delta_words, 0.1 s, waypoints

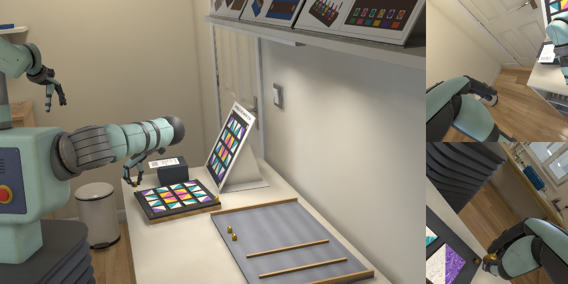R -331 656 1714, -1 100 1, -94 0 -34, 8, tips 12 29 105, 18 50 105, 3 49 105. L -547 338 1645, 0 100 0, -24 -1 -97, 81, tips 13 10 103, 18 -89 104, 3 -90 105. Base. Camera 717, -2 29 96, 100 8 0

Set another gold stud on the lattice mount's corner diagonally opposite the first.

R right 2 down 10 near 5 tipaway 0 close 8t502512496i499493497m500497499 L right 0 tipaway 0 B500500500
